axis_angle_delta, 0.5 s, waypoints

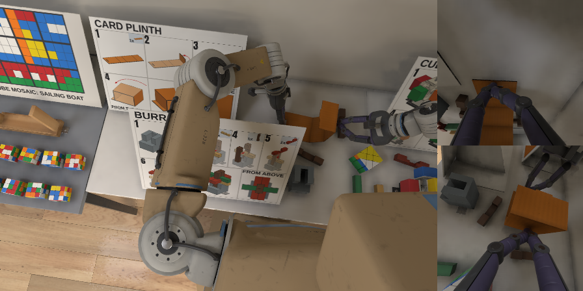R 421 -71 891, -1 59 -81, 96 23 16, 0, tips 0 24 138, 0 33 157. L 481 98 826, 0 -35 -94, 99 10 -4, 0, tips 0 -25 136, 0 -32 156. Base. Camera 52 216 1691, 29 6 -95, 25 -97 1

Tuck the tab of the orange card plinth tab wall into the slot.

right position: -0.1 6.5 0.2; rotation: -1.00 -0.01 0.00 10.7; thumb: 0.0 0.9 -0.8; index: 0.0 -1.1 -0.1
left position: -0.1 0.1 -1.0; rotation: 0.60 -0.80 0.10 0.6; thumb: 0.0 -0.7 -0.6; index: 0.0 2.9 -0.3
base: 0.0 0.0 0.0
